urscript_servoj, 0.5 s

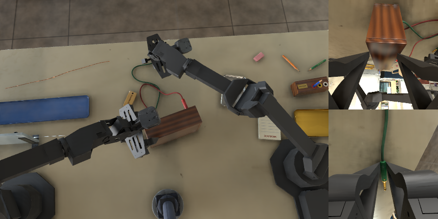R joints 48 59 37 -13 71 126, 520 -30 14, 32 4 -95, 92 23 32, 10. L joints 68 5 109 12 28 -19, 224 16 135, 14 -60 -79, 98 21 1, 51. Camera 23 6 972, 30 -4 -95, -13 -99 0
servoj([0.8312, 1.0216, 0.6375, -0.2241, 1.2418, 2.2062]) # right
rq_move(216) # right
servoj([1.1810, 0.0910, 1.9109, 0.2152, 0.4935, -0.3328]) # left
rq_move(57) # left

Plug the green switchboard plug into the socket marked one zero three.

rq_move(255) # right
servoj([1.2161, 0.0957, 1.9067, 0.2162, 0.4898, -0.3347]) # left
rq_move(236) # left
